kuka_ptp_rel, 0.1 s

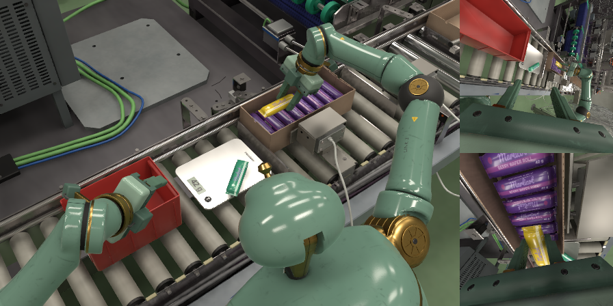R joints -28 130 39 72 -68 84 -112, 645 -391 120, 19 31 -93, -98 1 -19, 33. L joints 109 48 -33 129 -110 105 65, 448 119 298, 41 -66 -62, 1 -68 73, 60. Torso joints 130. Camera -85 308 1031, 54 -38 -75, -58 -82 -1

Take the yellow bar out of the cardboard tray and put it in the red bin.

R: PTP_REL {A1 1.44, A2 -0.07, A3 0.37, A4 4.66, A5 -0.01, A6 -2.84, A7 4.79}
R: GRIP(23.4)
L: PTP_REL {A1 0.63, A2 -2.06, A3 -2.40, A4 -0.75, A5 -2.46, A6 0.71, A7 4.29}
